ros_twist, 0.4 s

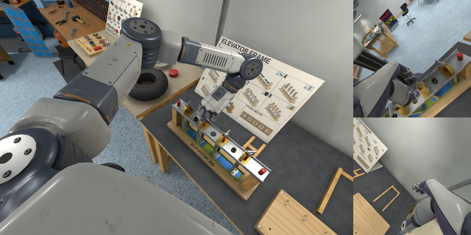R 392 -469 557, 0 0 -100, 100 0 0, 96, tips 15 -12 123, 21 106 124, 4 106 125, -13 107 122, -28 104 102. L 495 154 229, 0 0 -100, 91 -41 0, 22, tips 15 -28 124, 24 -65 125, 7 -65 125, -10 -40 65, -21 -39 59. Base. Camera 112 42 705, 51 34 -79, 56 -83 0

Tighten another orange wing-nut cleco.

right_twist: {linear: {x: 0.000, y: 0.000, z: 0.000}, angular: {x: 0.00, y: 0.00, z: 0.00}}
right_gripper: {position: 0.096}
right_thumb: {thumb_x: 0.000, thumb_y: 0.000, thumb_z: 0.000}
right_index: {index_x: 0.000, index_y: 0.000, index_z: 0.000}
right_middle: {middle_x: 0.000, middle_y: 0.000, middle_z: 0.000}
right_ring: {ring_x: 0.000, ring_y: 0.000, ring_z: 0.000}
right_little: {little_x: 0.000, little_y: 0.000, little_z: 0.000}
left_twist: {linear: {x: -0.002, y: -0.001, z: 0.030}, angular: {x: -0.02, y: -0.01, z: 0.87}}
left_gripper: {position: 0.022}
left_thumb: {thumb_x: 0.000, thumb_y: 0.000, thumb_z: 0.000}
left_index: {index_x: 0.000, index_y: 0.000, index_z: 0.000}
left_middle: {middle_x: 0.000, middle_y: 0.000, middle_z: 0.000}
left_ring: {ring_x: 0.000, ring_y: 0.000, ring_z: 0.000}
left_little: {little_x: 0.000, little_y: 0.000, little_z: 0.000}
cmd_vel: {linear: {x: 0.000, y: 0.000}, angular: {z: 0.000}}
